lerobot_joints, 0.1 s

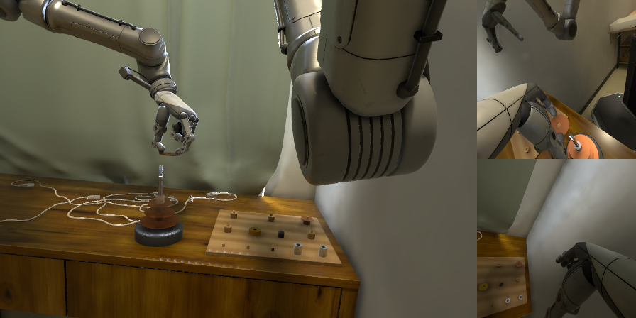R joints 34 -9 -33 113 -15 -115 35, 561 14 370, 0 0 -100, 100 0 0, 104, tips 9 -10 133, 25 112 135, 7 113 135, -11 113 131. L joints 18 78 -43 123 101 -50 -41, 406 316 203, -20 -7 -98, -26 97 -2, 22, tips 15 -22 123, 18 -74 124, 7 -48 68, -11 -46 60. Torso joints 888. Camera 26 -244 323, 72 67 -18, 69 -73 7
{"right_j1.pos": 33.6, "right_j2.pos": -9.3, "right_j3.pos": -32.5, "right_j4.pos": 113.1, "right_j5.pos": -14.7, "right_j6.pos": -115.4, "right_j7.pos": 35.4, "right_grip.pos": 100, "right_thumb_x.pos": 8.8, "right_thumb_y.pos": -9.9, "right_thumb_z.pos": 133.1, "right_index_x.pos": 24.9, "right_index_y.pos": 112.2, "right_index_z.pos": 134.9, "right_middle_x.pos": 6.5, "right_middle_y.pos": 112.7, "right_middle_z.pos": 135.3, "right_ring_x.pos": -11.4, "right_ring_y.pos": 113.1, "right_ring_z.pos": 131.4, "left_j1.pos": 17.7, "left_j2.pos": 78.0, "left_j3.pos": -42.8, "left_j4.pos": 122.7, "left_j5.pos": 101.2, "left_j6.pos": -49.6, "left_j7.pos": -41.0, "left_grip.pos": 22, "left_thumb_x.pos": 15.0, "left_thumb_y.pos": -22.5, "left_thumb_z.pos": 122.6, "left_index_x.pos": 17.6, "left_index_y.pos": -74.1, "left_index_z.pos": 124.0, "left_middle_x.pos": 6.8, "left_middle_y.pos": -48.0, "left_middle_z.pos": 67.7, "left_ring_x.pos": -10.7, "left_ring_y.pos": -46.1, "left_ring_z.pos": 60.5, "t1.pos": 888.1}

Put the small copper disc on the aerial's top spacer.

{"right_j1.pos": 33.6, "right_j2.pos": -9.2, "right_j3.pos": -32.4, "right_j4.pos": 113.0, "right_j5.pos": -14.6, "right_j6.pos": -115.2, "right_j7.pos": 35.4, "right_grip.pos": 100, "right_thumb_x.pos": 8.8, "right_thumb_y.pos": -9.9, "right_thumb_z.pos": 133.1, "right_index_x.pos": 24.9, "right_index_y.pos": 112.2, "right_index_z.pos": 134.9, "right_middle_x.pos": 6.5, "right_middle_y.pos": 112.7, "right_middle_z.pos": 135.4, "right_ring_x.pos": -11.4, "right_ring_y.pos": 113.0, "right_ring_z.pos": 131.4, "left_j1.pos": 15.6, "left_j2.pos": 78.9, "left_j3.pos": -42.6, "left_j4.pos": 122.6, "left_j5.pos": 102.4, "left_j6.pos": -49.0, "left_j7.pos": -43.3, "left_grip.pos": 7, "left_thumb_x.pos": 16.1, "left_thumb_y.pos": -31.8, "left_thumb_z.pos": 120.4, "left_index_x.pos": 19.2, "left_index_y.pos": -65.0, "left_index_z.pos": 120.8, "left_middle_x.pos": 6.8, "left_middle_y.pos": -48.0, "left_middle_z.pos": 67.7, "left_ring_x.pos": -10.6, "left_ring_y.pos": -46.2, "left_ring_z.pos": 60.4, "t1.pos": 888.1}
